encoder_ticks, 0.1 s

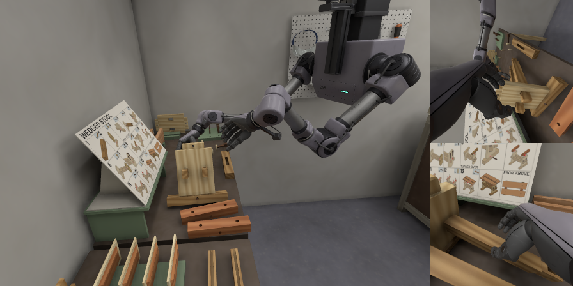R joints 41 -1 62 19 -58 24, 738 -185 921, 16 56 -82, 96 -26 0, 44, tips 16 17 124, 23 76 125, 5 76 125, -13 76 121, -34 77 109. L joints 39 -9 99 40 -103 -100, 628 73 1069, 67 -22 -71, 34 94 3, 50, tips 15 -14 124, 23 -79 125, 5 -79 125, -14 -79 121, -35 -80 109. Torso joints 624. Base. Camera 922 779 1416, -29 -87 -40, -94 34 -5
2520,2042,2754,2265,1392,2323,44,16,17,124,23,76,125,5,76,125,-13,76,121,-34,77,109,2495,1940,3171,2500,876,909,50,15,-14,124,23,-79,125,5,-79,125,-14,-79,121,-35,-80,109,624,0,0,2048

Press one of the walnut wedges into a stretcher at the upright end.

2517,2050,2778,2273,1369,2328,44,15,17,124,23,76,125,5,77,125,-14,75,121,-35,77,109,2495,1940,3171,2500,876,909,50,15,-14,124,23,-79,125,5,-79,125,-14,-79,121,-35,-80,109,624,0,0,2048
